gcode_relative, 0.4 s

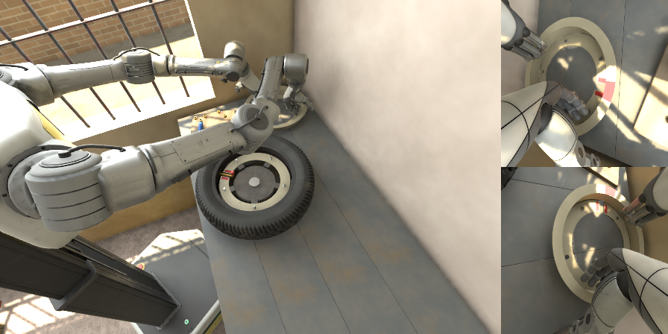R 836 -203 65, 34 -47 -81, -2 86 -51, 66, tips 12 10 134, 25 92 136, 6 92 135, -11 93 131. L 782 67 65, 14 57 -81, -32 80 51, 67, tips 12 -9 134, 25 -92 136, 6 -92 135, -11 -93 131. Base. Camera 147 -610 768, 39 46 -80, 64 -76 -12

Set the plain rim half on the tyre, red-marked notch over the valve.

T1 G91 G1 X3.1 Y-11.8 Z-19.6 A0.0 B0.0 C0.0 S65.9
T2 G91 G1 X-2.3 Y10.9 Z-19.1 A0.0 B0.0 C0.0 S66.8
